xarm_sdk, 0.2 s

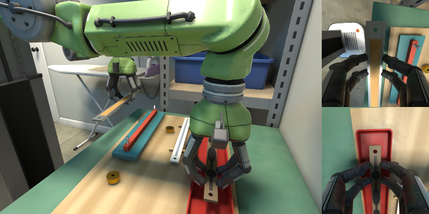R 640 -248 59, 0 -1 -100, -100 8 0, 14, tips 18 -15 144, 18 16 145, -18 16 145, -18 -15 145. L 354 46 91, 0 0 -100, 100 -7 0, 24, tips 18 19 145, 18 -21 146, -18 -21 146, -18 20 145. Base. Camera 598 -518 297, -18 91 -37, 98 19 -1
right.set_servo_cartesian([640.0, -247.7, 58.9, 179.9, -0.5, -94.6])
right.set_gripper_position(97)
right.move_thumb(18.4, -14.5, 144.2)
right.move_index(18.4, 15.8, 145.3)
right.move_middle(-18.4, 15.7, 145.0)
right.move_ring(-18.4, -14.7, 144.8)
left.set_servo_cartesian([353.8, 46.0, 91.2, 179.9, 0.2, 85.8])
left.set_gripper_position(164)
left.move_thumb(18.3, 19.1, 145.0)
left.move_index(18.4, -21.2, 145.6)
left.move_middle(-18.4, -20.9, 145.6)
left.move_ring(-18.4, 19.5, 145.2)
base.move(0.0, 0.0, 0.0)

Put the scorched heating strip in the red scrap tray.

right.set_servo_cartesian([640.1, -247.7, 44.9, 179.7, -2.6, -94.6])
right.set_gripper_position(2)
right.move_thumb(18.4, 23.0, 117.7)
right.move_index(18.4, -38.1, 97.3)
right.move_middle(-18.4, -36.8, 98.8)
right.move_ring(-18.4, 36.9, 99.1)
left.set_servo_cartesian([353.8, 46.0, 91.6, 179.9, 0.3, 85.8])
left.set_gripper_position(67)
left.move_thumb(18.3, -21.2, 117.2)
left.move_index(18.4, 34.8, 98.6)
left.move_middle(-18.4, 35.0, 98.6)
left.move_ring(-18.4, -34.5, 102.2)
base.move(0.0, -0.1, 0.0)
